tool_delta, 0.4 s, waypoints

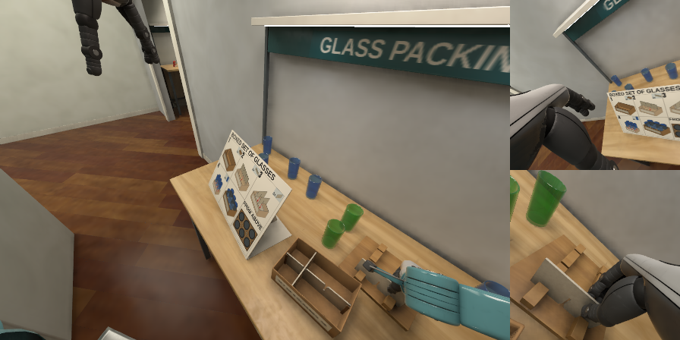R 375 553 184, 0 100 0, 80 0 60, 2, tips 15 38 125, 21 55 126, 5 56 126. L -214 45 350, 0 100 0, -28 0 -96, 96, tips 15 12 123, 21 -106 124, 4 -106 125. Base. Camera 619, 0 63 78, 100 0 0

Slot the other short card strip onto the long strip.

R500500503500500500498t501509497i500493498m500497499 L500500500
